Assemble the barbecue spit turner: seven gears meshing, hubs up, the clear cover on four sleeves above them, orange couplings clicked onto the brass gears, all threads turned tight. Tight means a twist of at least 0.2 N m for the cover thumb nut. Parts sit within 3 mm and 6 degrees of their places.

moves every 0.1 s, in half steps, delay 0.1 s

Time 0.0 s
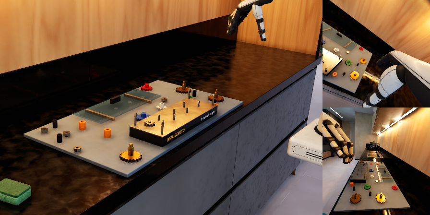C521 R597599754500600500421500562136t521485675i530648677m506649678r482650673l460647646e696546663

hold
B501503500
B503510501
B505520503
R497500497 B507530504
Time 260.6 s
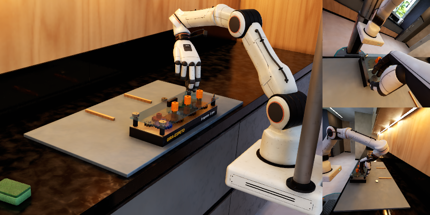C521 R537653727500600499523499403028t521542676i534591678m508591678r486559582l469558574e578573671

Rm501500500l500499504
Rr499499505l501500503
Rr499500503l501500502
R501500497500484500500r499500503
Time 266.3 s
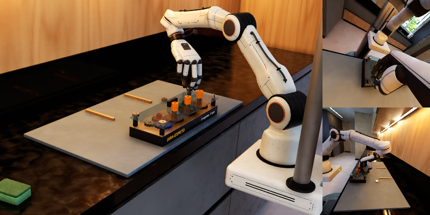C521 R537652726503600495559495419013t511550674i535589678m507581675r486561579l469559572e572576670

R506484500501410497500t507490502i499505500m502513502r500497509l501497507
R502486499501412497500t507492502i499503500m502512502r500498506l500498505
R500486496501418497500t505496502m501505502r500496506l501497507
R499480496501442497500t503498501r500497505l501499506
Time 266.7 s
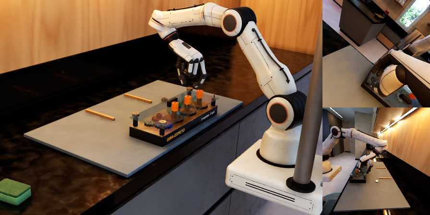C521 R538649727505600498595494470033t519540676i534593678m509595677r486558587l469557579e571568659

R497470499l501498504
R488470507500484500500t502500500r500500503l501500503
R470476518499470503500t501500500r500501502
R451496530499452503500r500501502
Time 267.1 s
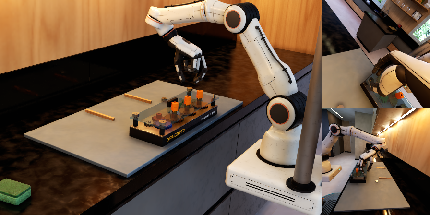C521 R534643728505600499599495491033t521539677i534594678m509594677r486556592l470555584e571566656

R434516541500438504500r500501502
R425530544500430504500
R425530544502428506500
R435534538503438507500
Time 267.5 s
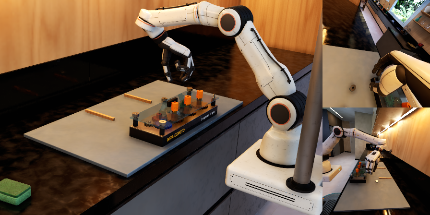C521 R519649738504600499592497539033t521539677i534594678m509594677r486557593l470556585e566568655

R453540529503454507500
R472542517502472506500
R488538507504488505500
R496526501
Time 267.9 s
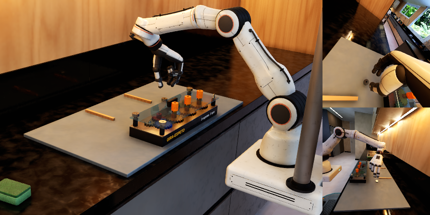C521 R511658742502600500580499559033t521539677i534594678m509594677r486557593l470556585e565569655

hold
hold
hold
R502502499
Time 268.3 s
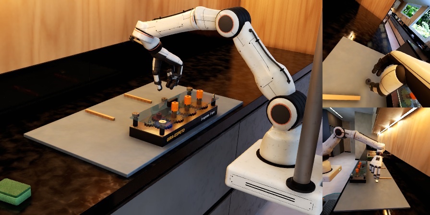C521 R511659742501600501580499559033t521539677i534594678m509594677r486557593l470556585e565569654

R502516499
R502530499
R502542499
R502548499
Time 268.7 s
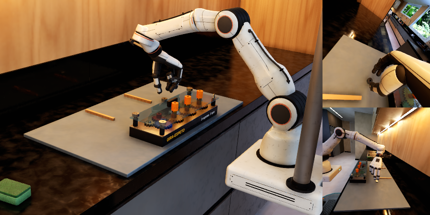C521 R511665743501600501580499559033t521539677i534594678m509594677r486557593l470556585e564571655

R504544499
R502532499
R501516497
R501504497
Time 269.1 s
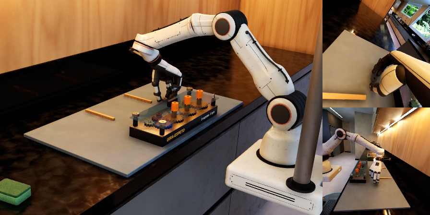C521 R511673742501600501580499559033t521539677i534594678m509594677r486557593l470556585e562572657

hold
R502498499498500501500t500503500i499497500m500498500
Rt500505500i499495500m500496500
Rm500496500
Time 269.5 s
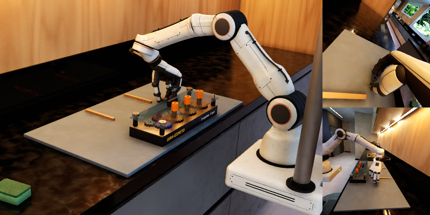C521 R511673742501600500580500559029t521542677i533591678m509592678r486557593l470556585e562572657

Rt500504500i500495500m500496500
Rt500504500i500495500m500496500
Rt500504500i500495500m500496500
Rt500501500i500500499m500496500
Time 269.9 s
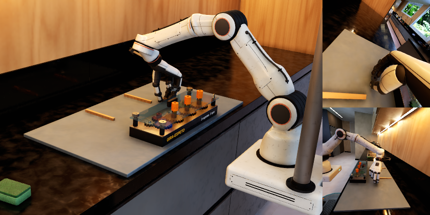C521 R511673742501600500580500559020t521546677i534586678m509587678r486557593l470556585e562572657

Rt500499500i500501500m500496501
Rt500503499i500497499m499500500
Rt501510497i499494499m499498498r500501498l500500498
Rr500500496l501500496
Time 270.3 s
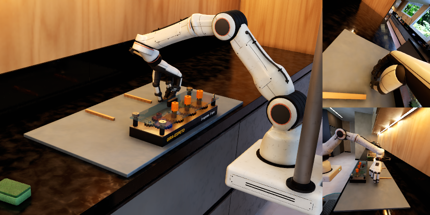C521 R511673742501600500580500559018t521546676i534586678m509586678r486557593l470556584e562572657

Rt501511497i499494498m500496498r500500496
Rr500500496l501501496
Rr500500496l501501496
Rt502510498r499500496
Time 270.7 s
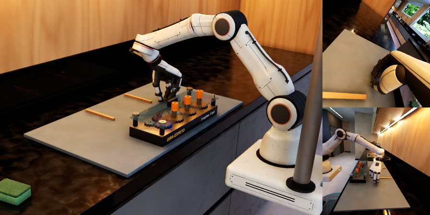C521 R511673742501600500580500559017t520547676i534585678m509586677r486557588l470557579e562572657

R502496499r499501496l500501497
R502480499r499501496l500501497
R502458499
R504430499r500501497l500501497
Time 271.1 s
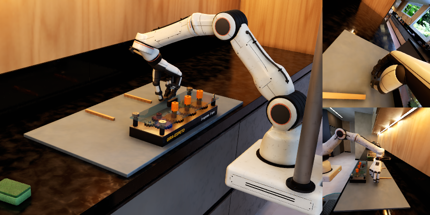C521 R511669742501600500580500559017t521547676i534585678m509586677r486558583l470558575e563571656

R509408495
R529402480500492500500t502511497i499493498r500502498l500501498
R550410468500482500500t502512496m500495498r500502498
R563436458500468500500t502514496i498492498l500501499
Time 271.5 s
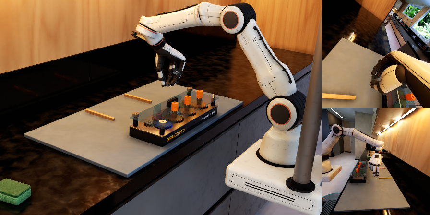C521 R517649739500600500576500565016t521548676i534585678m509586677r486559580l469559573e573561649

R567466457500454500500i498491498m500494498r499502499
R572486453499448498500
R579492448499450498500
R582496445500452500500
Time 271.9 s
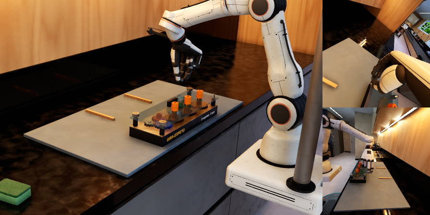C521 R531645729500600500548500587016t521548676i534585678m509586677r485561580l469560572e594548632

R585496443500452500500
R585496443500452500500
R585496443500452500500
R582496447500456500500
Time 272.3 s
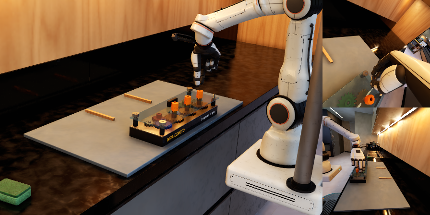C521 R550645717500600500513500599016t521548676i534585678m509585677r485561580l469560572e616545612

R573496455500460500500
R552496467500470500500
R533498479499482498500
R513498490
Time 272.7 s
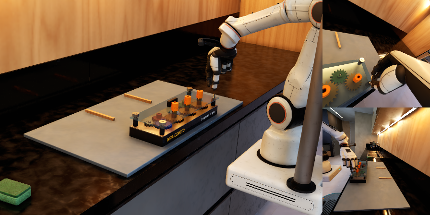C521 R561644709500600501489499599016t521548676i534585678m509585677r485561580l469560572e627548596

R504500499499498498500
Rt503513496
Rt503509498i499493498m500497499
hold
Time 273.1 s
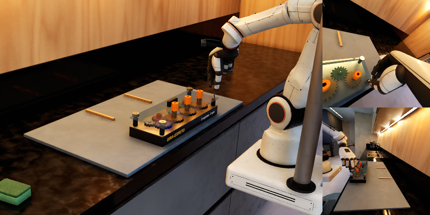C521 R562644709501600501488499599016t521548676i534585679m509585677r485561580l469560572e627548595

hold
hold
R499500503
hold
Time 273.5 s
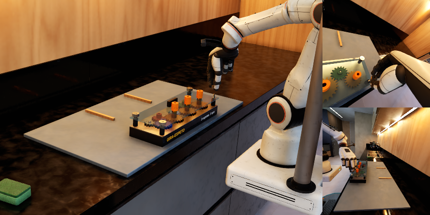C521 R562644709501600501489499599017t521547677i534585679m509585677r485561580l469560572e627548596

hold
hold
R501510497
R500522496
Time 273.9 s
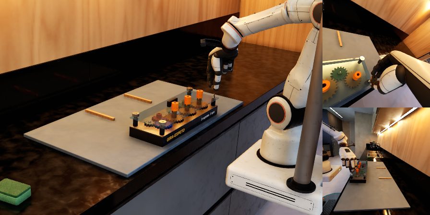C521 R562645709501600501489499599017t521547677i534585679m509585677r485561580l469560572e627548596

R499524498
R500518500
R503514501
R503514503
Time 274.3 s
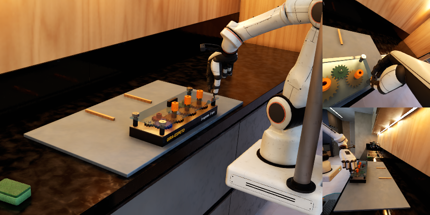C521 R562649709501600501488500599017t521547677i534585679m509585677r485561580l469560572e626547597

R501516502
R500518500
R501512497
hold
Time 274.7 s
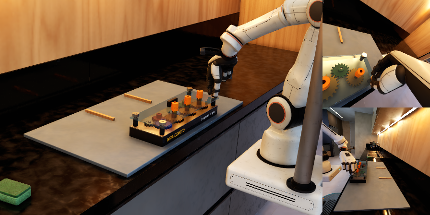C521 R562652709501600501489499599017t521547677i534585678m509585677r485561580l469560572e625547599

Rt502512497i498492497
Rt502513496m500496498
R500502500498504501500t502516495i498490496m499494497
R500502500498522501500t503517495
R500502500500544500500
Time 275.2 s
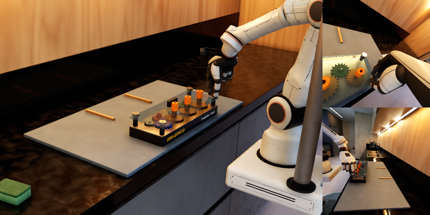C521 R562653709500600500492500600016t521548676i534584678m509585677r485561580l469560572e624547600

R498502501500566500500m500494498
R498502501500582500500
R499502503499594498500
R499500503499602498500
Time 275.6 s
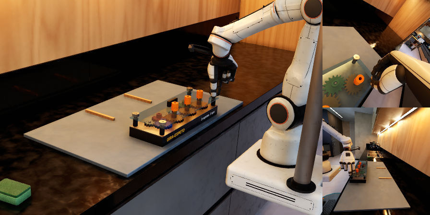C521 R562653709499600501542500591016t521548676i534584678m509585677r485561580l469560572e617545612

R499502503497608499500
R499502503497612499500
R499500503497610499500
R499500503497610499500
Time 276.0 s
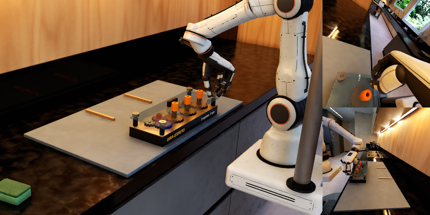C521 R561653709499600502595500531016t520548676i534584678m509585677r485561580l469560572e598547630

R501502504496610500500
R501502504496612501500
R503500501498612501500
R503500501498610501500
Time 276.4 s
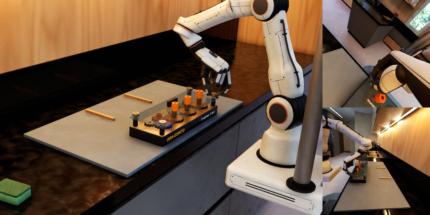C521 R561653710501600501587500451016t520548676i534584678m509585677r485561580l469560572e589553646

R503500501499612503500
R504500500499612503500t504515496
R504500500499596503500t502507498i499495499m500497499
R503500501500570504500t500500499i500501500m500501500
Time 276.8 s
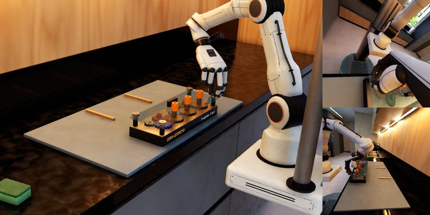C521 R562653710502600500523500403016t520548676i534584678m509585677r485561580l469560572e593555654

R502498499500530504500t500499500i500501500
R502498499501484502500t500498500i500502500m500501500
R500500500501440502500t500498500i500502500m500502500
R499500498501408502500t500497500i500503500m500503500
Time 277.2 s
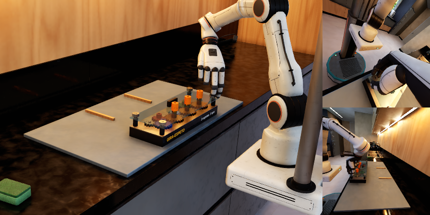C521 R562653710501600500515500401020t520546676i534587678m509587678r485561580l469560572e593555654

R499500498500394500500t501496500i500504500m500505500r500500504l500500503
R499498496501388497500m500505500r500499506l501497507
R499498498501386497500m500502500r500497510l502495506
R499498498501388497500i499501500l501497507
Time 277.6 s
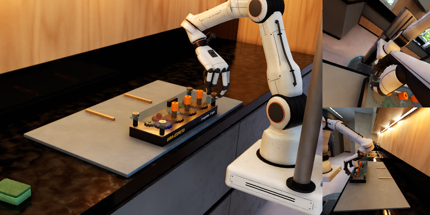C521 R562653710499600500580501440029t521542676i534591678m509593678r485560584l469558577e590553645

R499498498501388497500r500500504l500500504
R500496496501388497500r500500503l500501504
R500496496502388499500r500500503
R501496497502390499500
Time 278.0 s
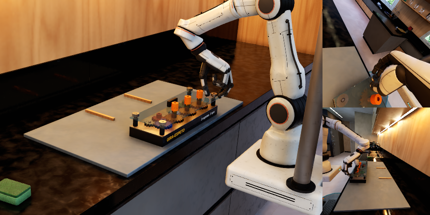C521 R561653709500600499598500520029t521541676i533592678m509592677r486558591l469556583e599547629

R501496497502388499500r500499502l501499501
R503496497503392501500
R503498497503396503500t500504500i500495500m500496500
R503498497503404503500
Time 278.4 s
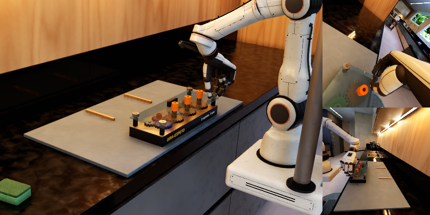C521 R562653709501600499552501585029t521541676i533592678m509592677r486557594l470555584e617545611

R501496497503414501500i500495500m500496500
R501496497503430501500t500503500i500497500m500496500
R502496499503456503500t501500500i500499500m500501500
R502498499501500504500t501506499i500496499m500498499r500500498l500500498
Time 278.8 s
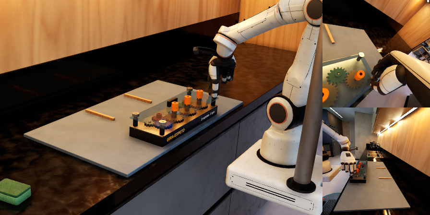C521 R562653709502600500496501600020t521546676i534587678m509587678r486557594l470555585e624547600

R500498500501542502500t501512496i499493497m500495497r500500496l501500496
R498500501501570502500t501515495i499491497m500493497r500500496l501501496
R499498503502584499500i498492497r500500496l501501496
R499498503499596498500t502514496i498491498m499493498r500500496l501501496
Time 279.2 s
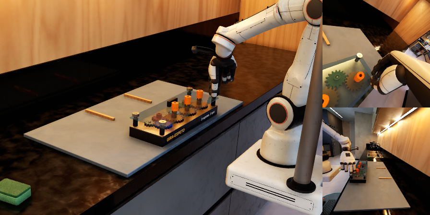C521 R562653709499600500530500596016t521548675i534586678m509587677r486557590l470556581e620545609

R499498503499602498500r500501496
R500498504499608498500r500501496l501501497
R499498503497612499500r500501496l500501497
R501498502497612499500
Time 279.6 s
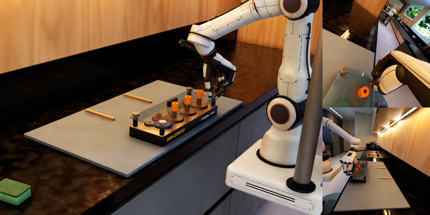C521 R561653709500600502588500547016t521548676i534585678m508585677r486558585l470557577e601546626

R501498504497612499500r500501496l500501497
R501498504498614501500
R503498501498612501500
R503498501498610501500r499502498l500501499
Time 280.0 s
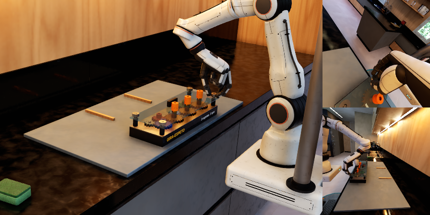C521 R561653710501600502594500466016t521548676i534585678m508586677r486559581l469558573e590552643

R503498501497612503500
R504498500499614503500
R504498500499610503500t502512496i499493497m500495498r500501499
R504496499500592504500t501505499i500497499m500498499
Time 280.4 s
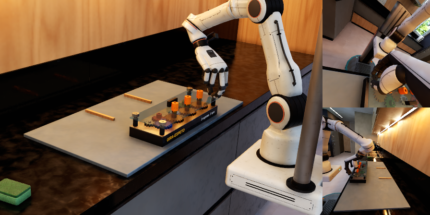C521 R562653710502600501538500407016t521548676i534585678m508586677r486560580l469559572e592556654

R504496499500566504500t500499500i500501500m500501500r500499500
R502496499501536504500t500499500i500501500m500501500r500499500
R502496499501514504500t500499500i499502500m500502500
Rt501498500i500503500m500502500
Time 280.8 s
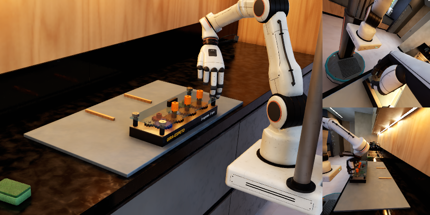C521 R562653710501600500497500400020t520546676i534586678m508587677r486559580l469559572e596555654

Rt501497500i500504500m500503500
Ri500503500
R500500500500498500500i500503500r500498503l501498505
R500500500500482500500t500499500m500501500r500498509l500498504
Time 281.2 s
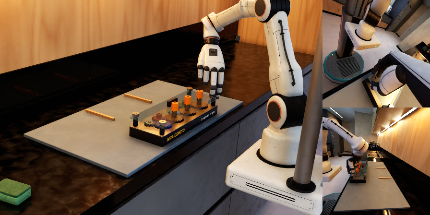C521 R562653710500600500497500400026t521543676i534590678m508590677r486559580l469559572e596555654

R499500498500462500500t500499501r500499507l501497508
R499498496500432500500r500499505l500499505
R499498498499404498500m501501501r500500503l500500504
R499500498501390497500t500499500r500500503l500500502
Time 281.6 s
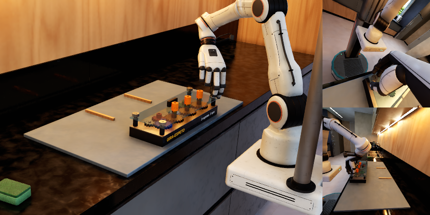C521 R562653710499600500534501406028t521542677i534592678m508591677r486557588l469556580e592555652

R499500496501388497500r500500503l501500502
R499498496501388497500r500500503l501500502
R499498498501388497500r500500503l501500502
R501498497501388497500
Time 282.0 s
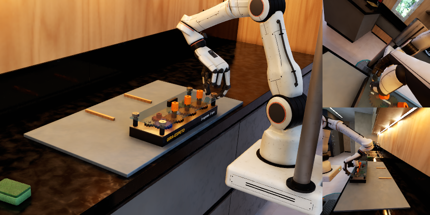C521 R561653710499600500593501463029t521541677i534592678m509592678r486557592l470556583e591551641

R501498497501388497500l500499501
R500498496501388497500r500500501l500499501
R503496497502390499500
R503496497503392501500
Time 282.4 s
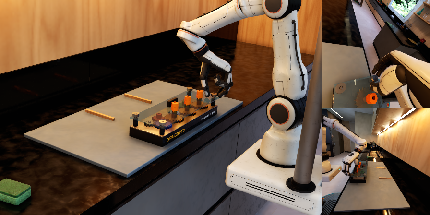C521 R561653709500600499590500544029t521541677i534592678m509592678r486557594l469555585e604545624

R503498497503392501500t500502500i500498500m500498500
R502498495503398501500t500505500i500494500m500494500
R503498497503408501500
R501498497501418502500t500505500i500495500m500495500
